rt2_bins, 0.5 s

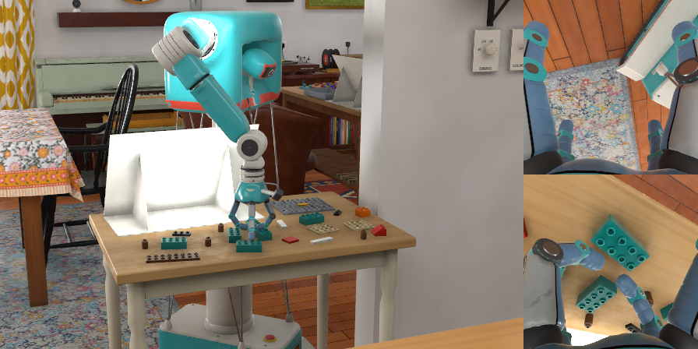R 339 -552 791, -1 0 -100, -91 -41 1, 20, tips 0 -17 111, 96 0 108, 0 17 111, -94 0 111. L -131 349 477, 7 -3 -100, 97 -22 8, 126, tips 0 73 123, 73 0 123, 0 -73 123, -73 0 123. Base. Camera 1049 -2120 1339, -39 89 -23, 92 40 0

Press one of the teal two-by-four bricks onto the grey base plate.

0 128 119 126 128 128 127 214 128 128 128 128 128 128 128 128 128 128 128 128 128 128 128 128 128 128 0 128 128 128 128 128 128 128 128 128 128 128 128 128 128 128
